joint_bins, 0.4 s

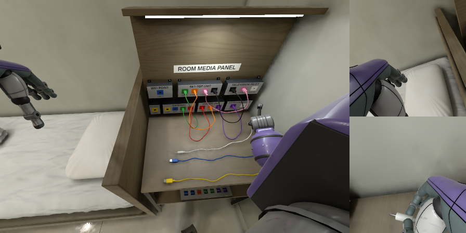R joints 9 24 39 96 -4 -71 114, 323 -636 848, 64 -23 -73, -58 -78 -25, 0, tips 17 36 106, 19 56 109, 7 45 63, -10 43 56. L joints 98 45 -50 122 63 -107 61, 468 153 1187, 0 0 -100, -100 0 0, 96, tips 15 12 123, 21 -106 124, 4 -106 125, -13 -107 122. Torso joints 483. Base. Head -27 46. Camera 131 -36 1376, 62 -31 -72, -45 -89 0

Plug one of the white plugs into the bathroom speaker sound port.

161 174 117 58 199 147 71 0 128 128 128 128 128 128 128 128 128 128 128 128 128 128 128 128 128 128 128 255 128 128 128 128 128 128 128 128 128 128 128 128 128 128 128 128 128 128
